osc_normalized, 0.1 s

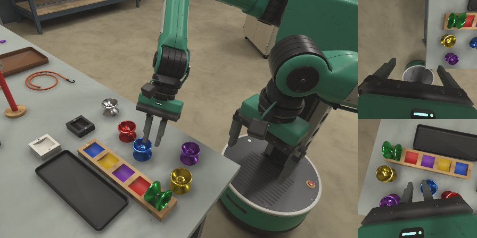R 763 -111 91, 42 19 -89, 54 -84 7, 24. L 689 141 199, 0 0 -100, 0 -100 0, 110. Camera 1040 260 569, -54 -54 -65, -75 66 7

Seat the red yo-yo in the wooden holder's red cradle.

[-0.025, -0.033, 0.000, -0.114, -0.013, -0.010, 0.57, 0.000, 0.000, 0.000, 0.000, 0.000, 0.000, -1.00]
